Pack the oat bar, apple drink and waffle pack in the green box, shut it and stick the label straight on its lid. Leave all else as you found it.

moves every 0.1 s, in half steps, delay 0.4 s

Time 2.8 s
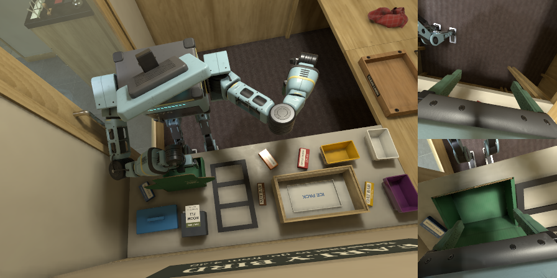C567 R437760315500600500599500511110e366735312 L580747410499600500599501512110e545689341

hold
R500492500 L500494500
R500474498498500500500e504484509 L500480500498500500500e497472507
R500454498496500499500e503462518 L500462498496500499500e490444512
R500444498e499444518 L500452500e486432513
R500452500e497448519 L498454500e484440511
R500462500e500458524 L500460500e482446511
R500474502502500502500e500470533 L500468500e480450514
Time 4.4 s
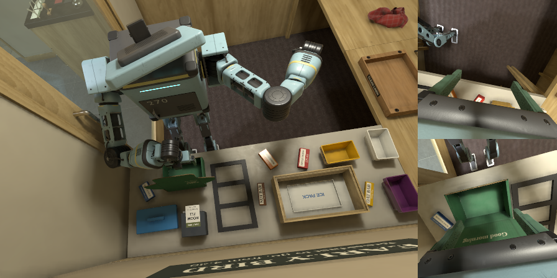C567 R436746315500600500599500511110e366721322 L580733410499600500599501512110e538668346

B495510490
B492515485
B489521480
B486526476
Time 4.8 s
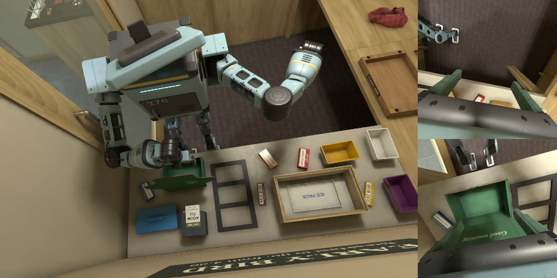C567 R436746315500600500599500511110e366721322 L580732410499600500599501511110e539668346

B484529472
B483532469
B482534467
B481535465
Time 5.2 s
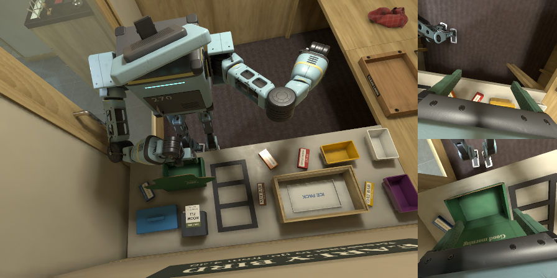C567 R439746320500600500600500505110e370721332 L589732406499600500600501505110e543668344

B481536465
B481536466
B482534467
B483532469
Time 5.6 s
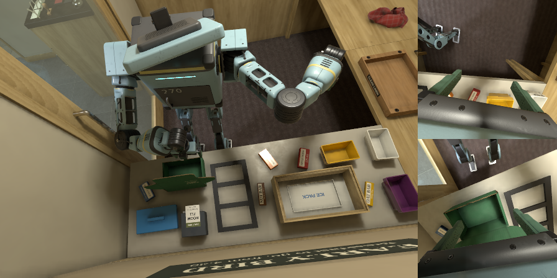C567 R445746328500600500600500495110e377721347 L602732399499600500600501495110e551668342

B484529472
B486525476
B489521480
B492516484
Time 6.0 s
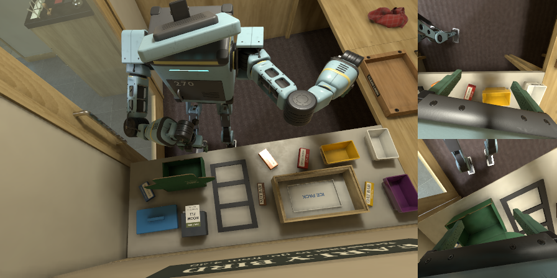C567 R452745336500600500599500485110e386721362 L615733390499600500599501485110e558668339

B494510490
B497505495
hold
hold
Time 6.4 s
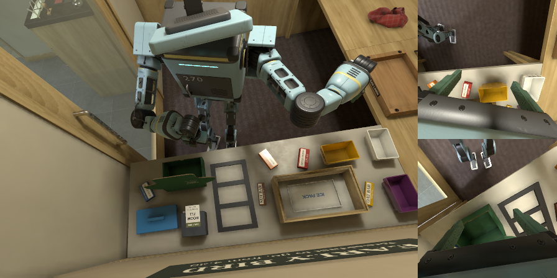C567 R456745341500600500598500478110e392721370 L623733384499600500598501479110e562668337

hold
hold
hold
R475506484498492498468e465480500
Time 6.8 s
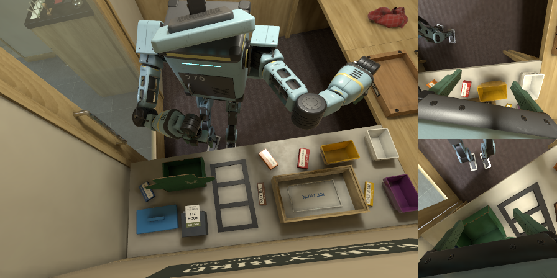C567 R456745341500600500597500477110e393721371 L624732383499600500597501478110e563668336

R443516466495484497500e429458503
R416522450493476497500e406440509
R402524442491472497500e408450519
R397524437491472496500e422474530
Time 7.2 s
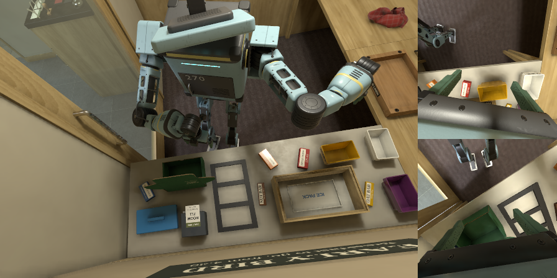C567 R456746341500600500598500479110e393721371 L624733383499600500597501478110e563668336

R398526439491472496500
R395526438491470497500
R395528438491470497500
R397528437489472498500
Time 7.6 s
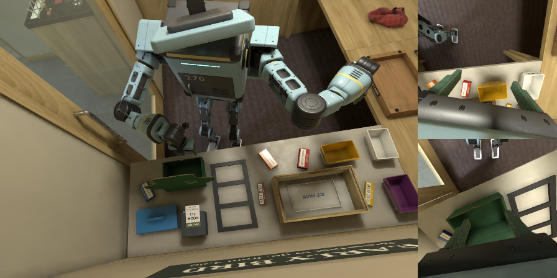C567 R434751328504600494600496499078e371710376 L624732383499600500597501478110e563668336

R398528439490472500500
R398528439490470500500
R400530439487470498500
R402534438487470498500
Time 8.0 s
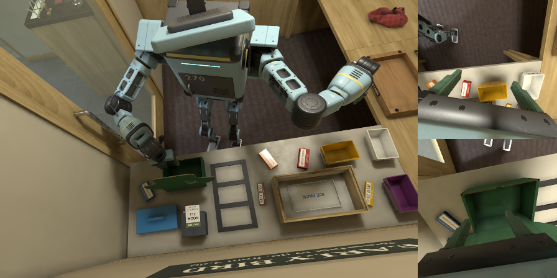C567 R410757314508599488598495521078e361709383 L624732383499600500597501478110e563668336

R404538442490472500500
R422546451492478499500
R447556465492484499500
R472560483496490501500
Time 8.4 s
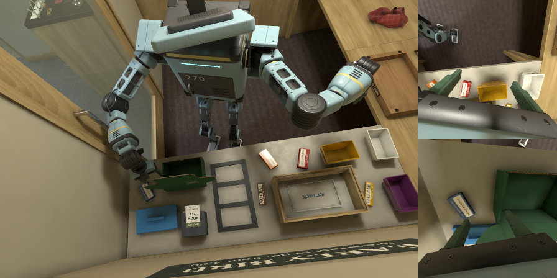C567 R387763301512598482590497543078e359709384 L624732383499600500597501478110e563668336

R495558495
R504544499
R504532499
R502522500
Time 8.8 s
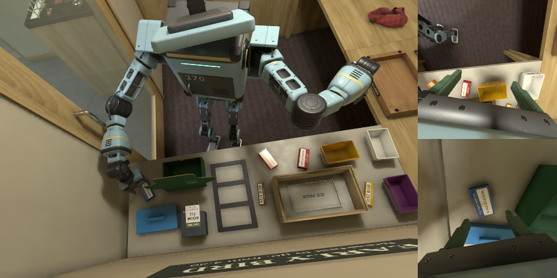C567 R373774293514597479584499554078e364712381 L624732383499600500597501478110e563668336

R502514500
R500506500
hold
hold
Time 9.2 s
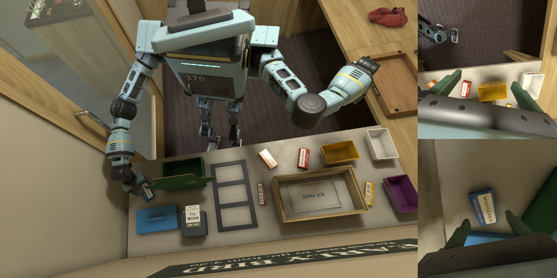C567 R374782293514597479584500554078e367715380 L624732383499600500597501478110e563668336

hold
R498522498500502500500
R495540497
R498540498
R500524498
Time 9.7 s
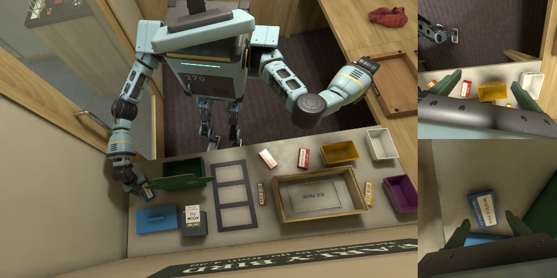C567 R374783293514597478584500554078e368715380 L624732383499600500597501478110e563668336

R500512500
hold
hold
hold
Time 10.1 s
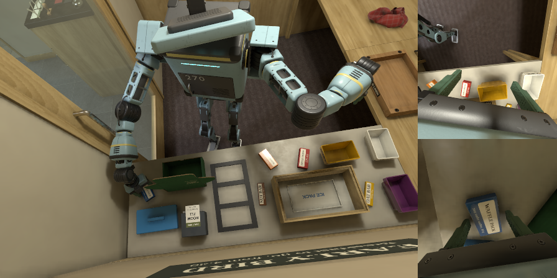C567 R373790292514597478585500553078e372717378 L624732383499600500597501478110e563668336

R500500500500500500473
hold
hold
hold
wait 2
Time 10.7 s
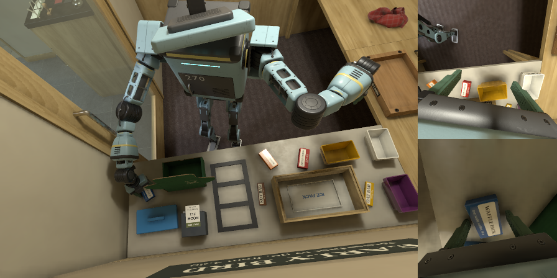C567 R373791292514597478585500553070e372718378 L624732383499600500597501478110e563668336

R500500500500500500495
hold
R500484500
R500456500
R498424498
R498402498
R498402498500500500500e465458506
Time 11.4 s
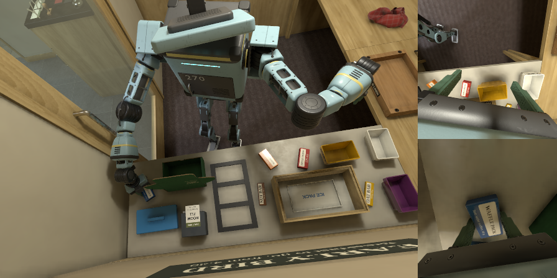C567 R373790292514597478585500553055e372717379 L624732383499600500597501478110e563668336

R500418500
R500446500
R500476500
R500496500
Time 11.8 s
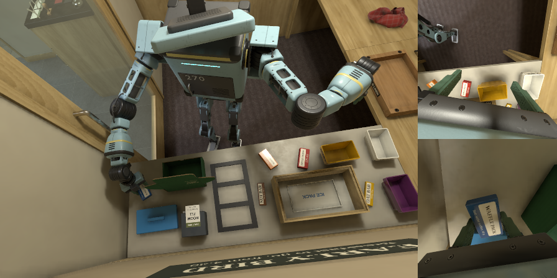C567 R373773292514597478585500553055e364710381 L624732383499600500597501478110e563668336

hold
hold
hold
Re508516501
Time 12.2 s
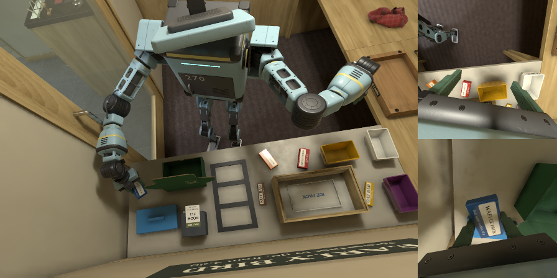C567 R373763293514597478585500553055e362707381 L624732383499600500597501478110e563668336

Re513528502
R498502500e515530503
Re516528501
R500498500500502500500e518526501
R498500500e518526501
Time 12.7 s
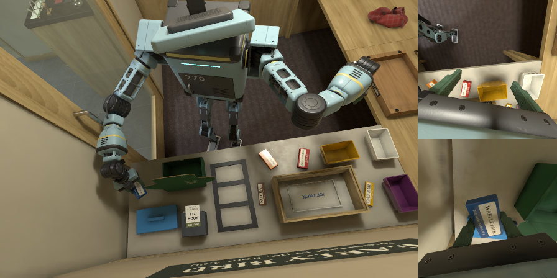C567 R373763292514597478585500553055e363710381 L624732383499600500597501478110e563668336

Re520524500
Re522524500
Re524522498
R500502502e522520498
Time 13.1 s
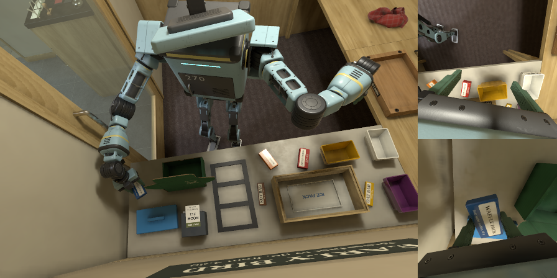C567 R373763292514597478585500553055e367716381 L624732383499600500597501478110e563668336

Re512512500
hold
hold
hold
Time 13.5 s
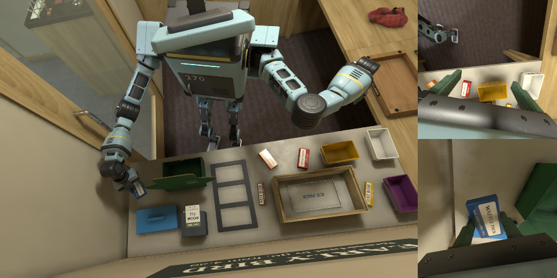C567 R373763292514597478585500553055e372721381 L624732383499600500597501478110e563668336

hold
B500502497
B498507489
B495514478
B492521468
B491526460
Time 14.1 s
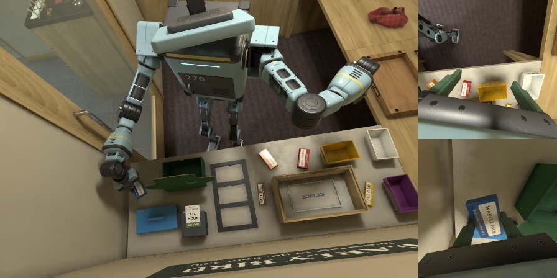C567 R373764292514597478585500553055e372721381 L624732383499600500597501478110e563668336

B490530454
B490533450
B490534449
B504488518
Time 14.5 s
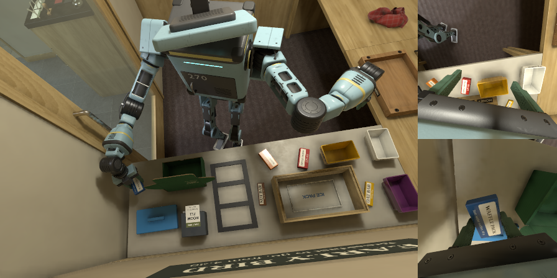C567 R370764301512597477588500547055e377721392 L627732372499600500595501470110e563668329

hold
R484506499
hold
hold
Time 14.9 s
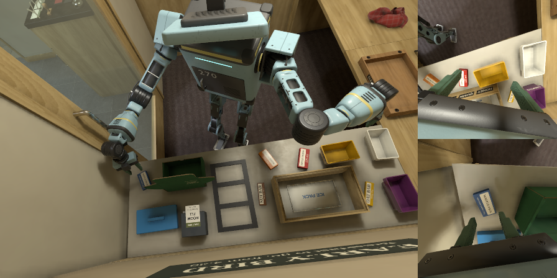C567 R367763318508597476594500533050e384722402 L632733352499600501590501457110e563668322

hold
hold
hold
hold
